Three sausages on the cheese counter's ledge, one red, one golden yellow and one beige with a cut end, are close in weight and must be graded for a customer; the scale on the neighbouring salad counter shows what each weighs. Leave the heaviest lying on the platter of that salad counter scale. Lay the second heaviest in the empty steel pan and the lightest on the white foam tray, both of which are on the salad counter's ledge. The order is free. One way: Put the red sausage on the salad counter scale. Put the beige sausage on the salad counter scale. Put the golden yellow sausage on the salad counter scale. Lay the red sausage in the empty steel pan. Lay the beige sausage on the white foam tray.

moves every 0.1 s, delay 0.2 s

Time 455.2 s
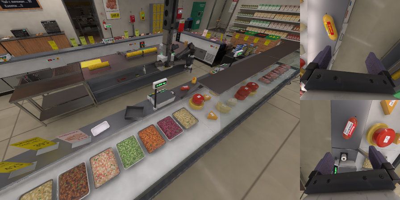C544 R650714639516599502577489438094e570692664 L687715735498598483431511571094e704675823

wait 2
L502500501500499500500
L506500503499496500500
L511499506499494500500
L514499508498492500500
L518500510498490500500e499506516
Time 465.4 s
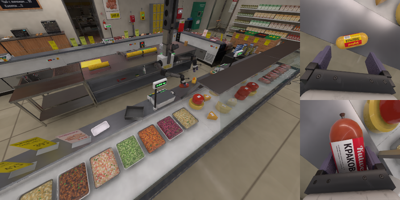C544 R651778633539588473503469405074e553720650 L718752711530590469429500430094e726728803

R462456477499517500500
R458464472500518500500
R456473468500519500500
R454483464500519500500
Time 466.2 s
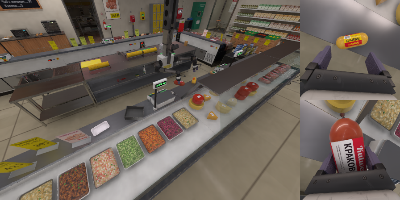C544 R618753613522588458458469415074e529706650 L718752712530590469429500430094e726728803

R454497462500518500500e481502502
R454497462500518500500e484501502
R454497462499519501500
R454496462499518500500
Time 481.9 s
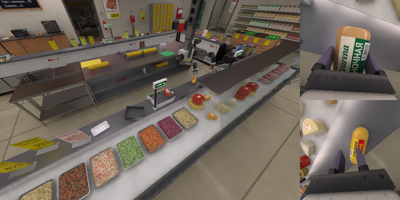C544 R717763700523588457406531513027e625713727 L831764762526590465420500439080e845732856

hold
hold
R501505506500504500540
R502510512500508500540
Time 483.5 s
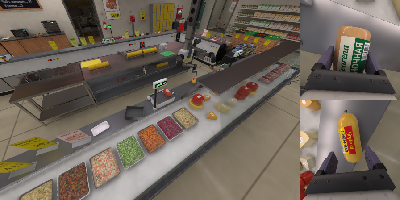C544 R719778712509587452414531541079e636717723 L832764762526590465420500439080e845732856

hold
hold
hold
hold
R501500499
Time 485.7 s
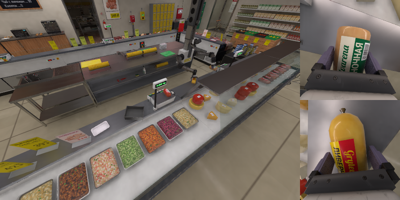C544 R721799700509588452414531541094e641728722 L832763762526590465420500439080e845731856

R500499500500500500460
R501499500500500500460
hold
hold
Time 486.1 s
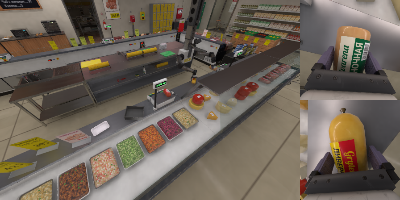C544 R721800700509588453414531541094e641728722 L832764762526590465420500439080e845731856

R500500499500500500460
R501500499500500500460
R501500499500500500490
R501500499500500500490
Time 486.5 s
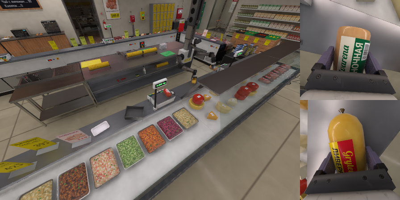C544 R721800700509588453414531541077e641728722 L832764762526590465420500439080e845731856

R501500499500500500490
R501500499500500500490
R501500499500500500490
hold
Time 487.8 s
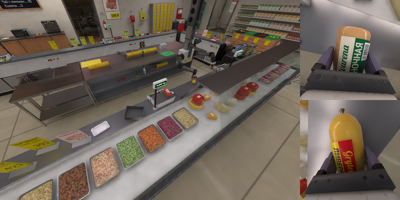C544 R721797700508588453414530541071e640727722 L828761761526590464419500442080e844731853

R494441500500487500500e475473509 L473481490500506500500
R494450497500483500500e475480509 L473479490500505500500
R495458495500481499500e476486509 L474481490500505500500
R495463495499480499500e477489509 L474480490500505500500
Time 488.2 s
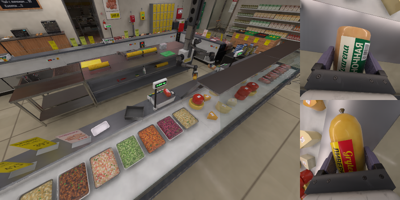C544 R719775701513588454410530532071e633717724 L816754757523590462415500448080e842727846

R494464495499480500500 L474481489500505500500
R494465496499481500500 L473480489500505500500
R495465495500481499500 L473480489500505500500
R494466495500481499500 L474480490500506500500
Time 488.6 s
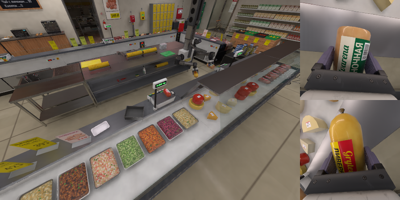C544 R716760700525588459405530506071e624712728 L805747753520590461411500454080e838724838

R494465495500480500500 L476482491500505500500
R494465496499480500500 L484488494
R494468496499482500500 L494493497499501500500
R496478497500489499500e496496503
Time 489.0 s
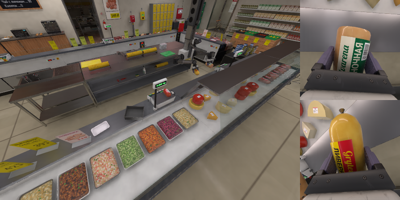C544 R714747698536588468407531480072e617710731 L794740749517590460408500461080e834720831

Re498496502
R501497499
hold
hold
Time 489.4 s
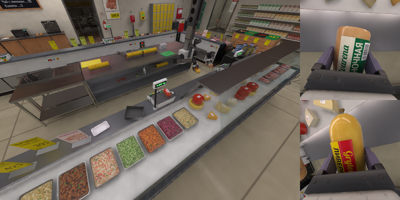C544 R712739697541588475412531464072e615709732 L793739749517590459408500462080e833719830

hold
hold
L501497498
hold
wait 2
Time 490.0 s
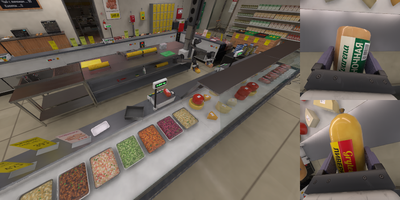C544 R712739697541587475412531464072e615709732 L793739749517590459408500462080e833719830

hold
B500498500
B500494500
B500488500
B500483500
B500478500
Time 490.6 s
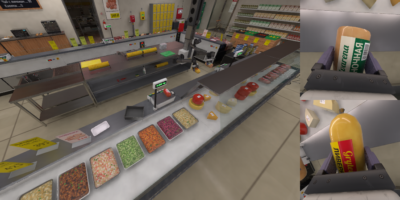C544 R711739697541587475412531464072e615709731 L792739748517590459408500462080e833719829

B500474500
B499469500
B499465500
B500460500
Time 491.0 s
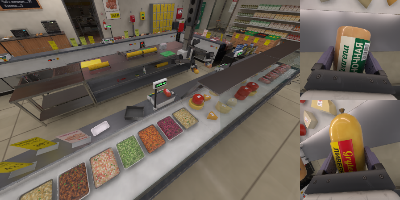C544 R703739692541587475412531464072e607709727 L784739743517590459408500462080e826719825

B500456500
B499452500
B499448500
B500444500
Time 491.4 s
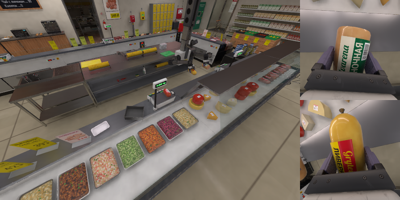C544 R689739683542587475412531464072e594709719 L770739734517590459408500462080e812719816

B500440500
B499438501
B499435501
B499432500
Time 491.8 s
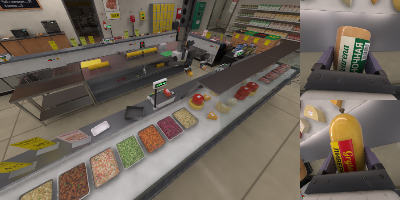C544 R669739671541587475412531464072e575709707 L750739722517590459408500462080e793719805

B499429500
B499427500
B499425500
B499424500
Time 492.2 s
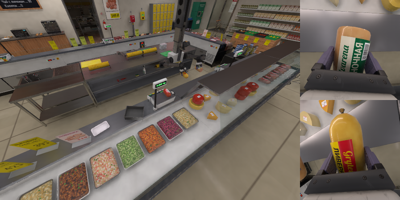C544 R645739656541587475412531464072e551709692 L726739707517590459408500462080e769719790

B499423500
B499422500
B499421500
B499420500
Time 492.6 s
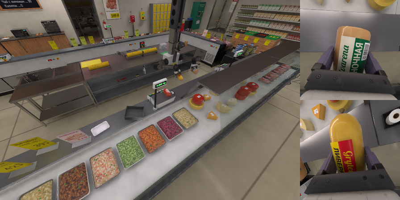C544 R618739640542587475412531464072e524709676 L699739691517590459408500462080e742719774

B499420500
B499420500
B499421500
B499423500
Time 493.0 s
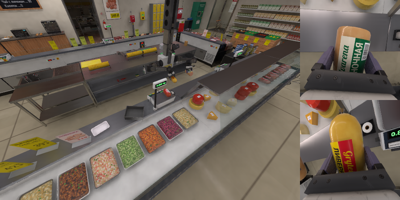C544 R590739623541587475412531464072e496709659 L670739674517590459408500462080e714719757

B500424501
B500425501
B499426500
B498428500
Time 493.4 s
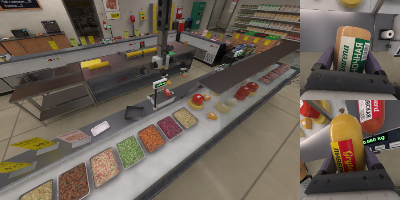C544 R563739606542587475412531464072e469709642 L644739657517590459408500462080e687719740

B499431500
B499434500
B499437500
B499440500
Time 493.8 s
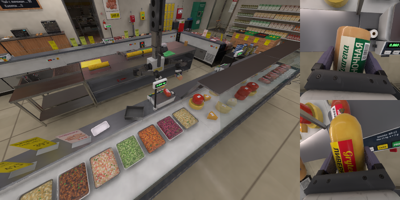C544 R537739591541588475412531464072e444709626 L618739642517590459408500462080e661719725

B500443500
B500446500
B499450500
B499454500
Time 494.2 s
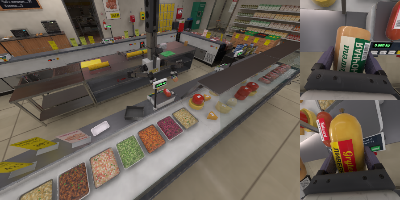C544 R517739578541588475412531464072e422709613 L597739629517590459408500462080e640719712

B499458500
B500463500
B500467500
B500472500
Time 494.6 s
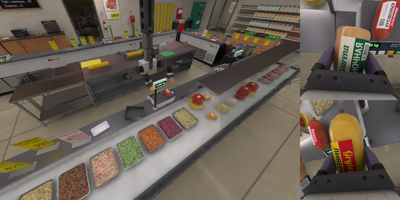C544 R501739568541587475412531464072e406709603 L581739619517590459408500462080e624719702

B499477500
B499482500
B500486500
B500491500
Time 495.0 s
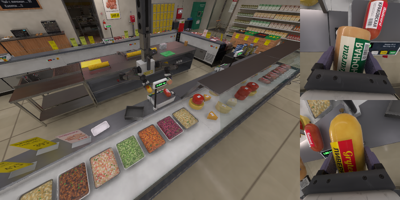C544 R491739562541588475412531464072e395709597 L572739613517590459408500462080e613719695

hold
hold
hold
hold
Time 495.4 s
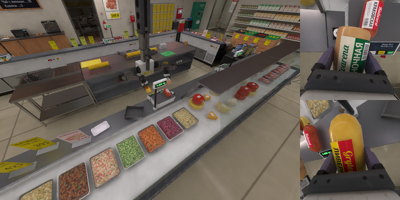C544 R489739561541588475412531464072e392709595 L569739612517590459408500462080e610719693

hold
hold
hold
hold
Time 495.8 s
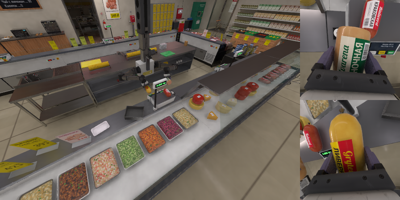C544 R489739561541588475412531464072e392709595 L570739612517590459408500462080e610719693

L487498481
L473498462
L464498451
L464498451
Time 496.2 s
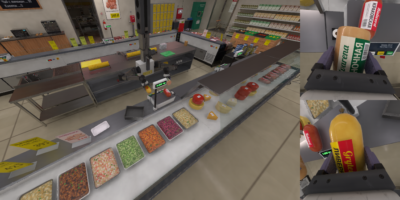C544 R489739561542588475412531464072e392709595 L567739608517590459408500462080e609719691

L465498452500501500500
L466498453
L465498452
L465498452
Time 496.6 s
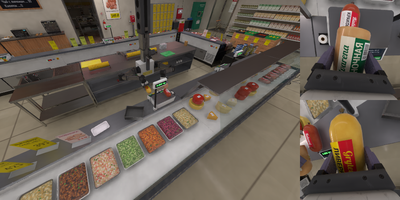C544 R489739561541588475412531464072e392709595 L552740588516590460407500462080e593718673

L465499452
L467501452
L475509452
L484519453499501500500
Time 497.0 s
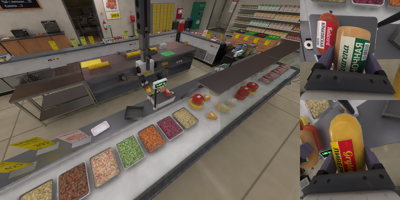C544 R489739561541588475412531464072e392709595 L538741569516590460407500462080e573716659

L498531462
L507539473
L509540485
L504536493
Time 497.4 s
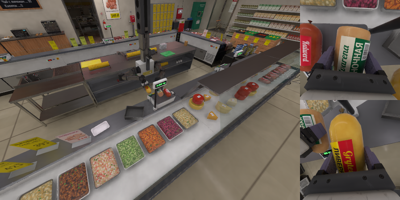C544 R489739561541588475412531464072e392709595 L534751552516590459407499463080e550720649

L501526497
L501519498500500499514
L500508498
L500501499500500500500
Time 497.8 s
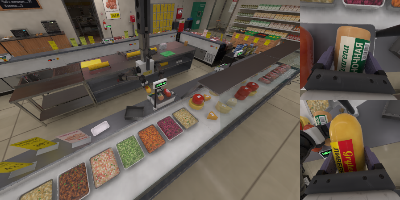C544 R489739561541588475412531464072e392709595 L535765550516590459407500463080e546728648

hold
hold
hold
hold
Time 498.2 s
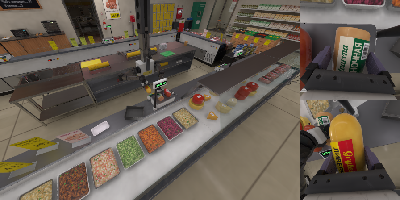C544 R489739561542587475412531464072e392709595 L535766549516590459407500463094e546729648

L500500499
hold
hold
hold
L497484506
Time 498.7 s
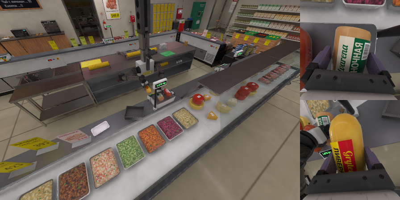C544 R489739561542587475412531464072e392709595 L535767549516590459407500463094e546729648

L495468514
L498456521500500501500
L504456525500500502500
L518464529499500506500
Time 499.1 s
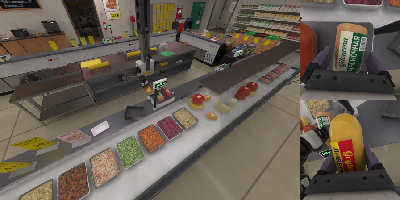C544 R489739561542587475412531464072e392709595 L534759553516590459407500463094e551726649

L532476532498500509500
L544486533498500511500
L546490533498500511500
L546492532498500511500
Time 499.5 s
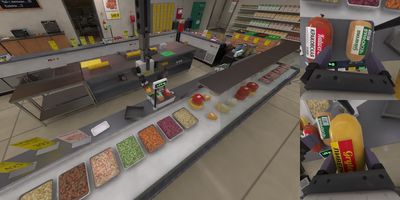C544 R489739561542587475412531464072e392709595 L543746565508590457407491463094e570720656

L545492531498500511500
L543496528498501511500
L536502521498501509500
L521510508499500506500
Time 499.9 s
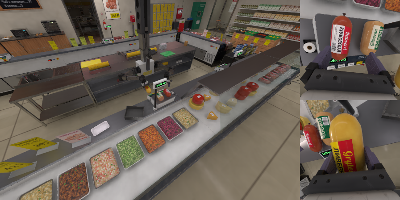C544 R489739561542587475412531464072e392709595 L561743578495589454410476464094e591724670

L507516496
L499512493
L499505496
hold
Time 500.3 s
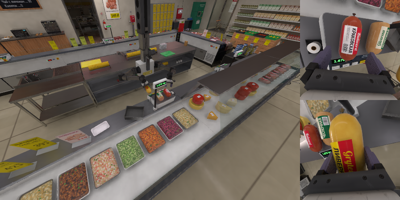C544 R489739561541587475412531464072e392709595 L569747581488588453412469465094e599729677

hold
L498513492
L496526484
L496533481500499500500
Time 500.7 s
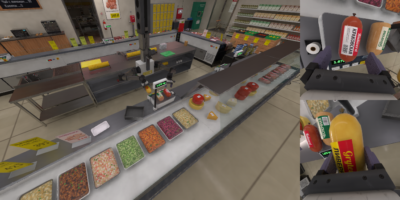C544 R489739561542587475412531464072e392709595 L569748581488588453412469465094e599730677

L496529483
L497527485
L497525486
L497520488
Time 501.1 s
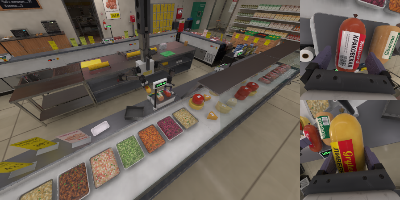C544 R489739561541587475412531464072e392709595 L567760574489588453412469464094e595735673

L498515491
L499508494
hold
hold
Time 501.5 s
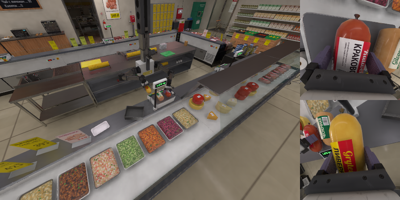C544 R489739561541587475412531464072e392709595 L566768569489588453412469464094e591739670

L500500500500500500460
L500500500500500500460
L500500499500500500460
L500500499500500500460
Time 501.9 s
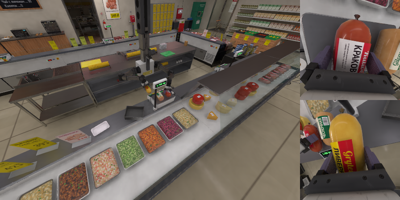C544 R489739561542587475412531464072e392709595 L566768569488588453412469464093e590739669

L500499499500500500460
L500500499500500500490
L500500499500500500490
L500500499500500500490
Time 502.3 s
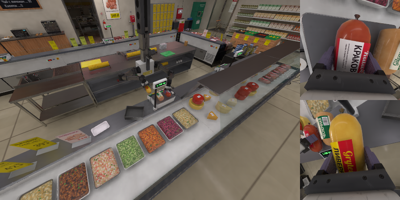C544 R489739561542587475412531464072e392709595 L566768569488588453412469464076e590739669

L500500499500500500490
L500500499500500500490
L500500499500500499490
hold
